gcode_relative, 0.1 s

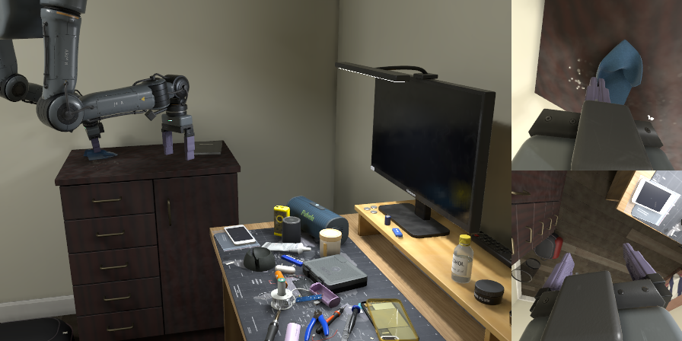R 344 -250 148, 0 0 -100, 0 -100 0, 94. L 470 475 21, 23 20 -95, -35 -90 -27, 2. Base. Camera -631 -1496 550, 70 66 -28, 68 -73 -2

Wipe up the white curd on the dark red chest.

T2 G91 G1 X4.9 Y10.0 Z-0.8 A1.2 B-0.9 C0.2 S0.0
